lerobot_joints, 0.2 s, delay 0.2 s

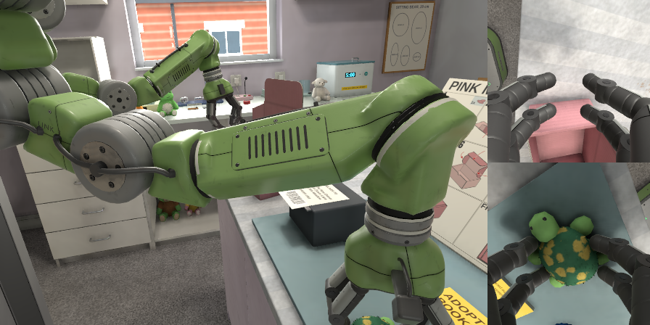R joints 43 -5 63 47 48 -131 -134, 411 -505 881, 0 0 -100, -75 66 0, 51, tips 19 -38 146, 18 29 147, -18 39 147, -18 -29 147. L joints 9 -11 70 61 62 -140 -132, 539 238 975, 20 -9 -98, 98 0 20, 26, tips 19 21 147, 18 -21 147, -18 -21 147, -18 21 147. Torso joints 737. Base. Camera 167 -678 1208, 39 85 -35, 90 -44 -5
{"right_j1.pos": 42.9, "right_j2.pos": -5.4, "right_j3.pos": 62.7, "right_j4.pos": 46.5, "right_j5.pos": 47.5, "right_j6.pos": -130.7, "right_j7.pos": -134.5, "right_grip.pos": 40, "right_thumb_x.pos": 18.5, "right_thumb_y.pos": -38.0, "right_thumb_z.pos": 146.5, "right_index_x.pos": 18.4, "right_index_y.pos": 28.6, "right_index_z.pos": 146.7, "right_middle_x.pos": -18.4, "right_middle_y.pos": 39.1, "right_middle_z.pos": 146.6, "right_ring_x.pos": -18.4, "right_ring_y.pos": -28.8, "right_ring_z.pos": 146.6, "left_j1.pos": 9.0, "left_j2.pos": -11.2, "left_j3.pos": 69.5, "left_j4.pos": 61.4, "left_j5.pos": 61.6, "left_j6.pos": -140.1, "left_j7.pos": -132.3, "left_grip.pos": 20, "left_thumb_x.pos": 18.6, "left_thumb_y.pos": 20.9, "left_thumb_z.pos": 146.5, "left_index_x.pos": 18.4, "left_index_y.pos": -20.7, "left_index_z.pos": 146.6, "left_middle_x.pos": -18.4, "left_middle_y.pos": -20.9, "left_middle_z.pos": 146.6, "left_ring_x.pos": -18.4, "left_ring_y.pos": 20.9, "left_ring_z.pos": 146.6, "t1.pos": 737.4, "forward.pos": 0.0, "left.pos": 0.0, "turn_left.pos": 0.0}

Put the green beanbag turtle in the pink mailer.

{"right_j1.pos": 43.0, "right_j2.pos": -5.4, "right_j3.pos": 62.7, "right_j4.pos": 46.6, "right_j5.pos": 47.5, "right_j6.pos": -130.7, "right_j7.pos": -134.5, "right_grip.pos": 24, "right_thumb_x.pos": 18.5, "right_thumb_y.pos": -27.3, "right_thumb_z.pos": 145.0, "right_index_x.pos": 18.4, "right_index_y.pos": 13.7, "right_index_z.pos": 143.0, "right_middle_x.pos": -18.4, "right_middle_y.pos": 23.7, "right_middle_z.pos": 144.2, "right_ring_x.pos": -18.4, "right_ring_y.pos": -14.4, "right_ring_z.pos": 142.8, "left_j1.pos": 9.0, "left_j2.pos": -11.2, "left_j3.pos": 69.5, "left_j4.pos": 61.5, "left_j5.pos": 61.5, "left_j6.pos": -140.1, "left_j7.pos": -132.3, "left_grip.pos": 20, "left_thumb_x.pos": 18.6, "left_thumb_y.pos": 20.6, "left_thumb_z.pos": 146.5, "left_index_x.pos": 18.4, "left_index_y.pos": -21.1, "left_index_z.pos": 146.7, "left_middle_x.pos": -18.4, "left_middle_y.pos": -20.9, "left_middle_z.pos": 147.2, "left_ring_x.pos": -18.4, "left_ring_y.pos": 21.1, "left_ring_z.pos": 147.0, "t1.pos": 737.4, "forward.pos": 0.0, "left.pos": 0.2, "turn_left.pos": 0.0}
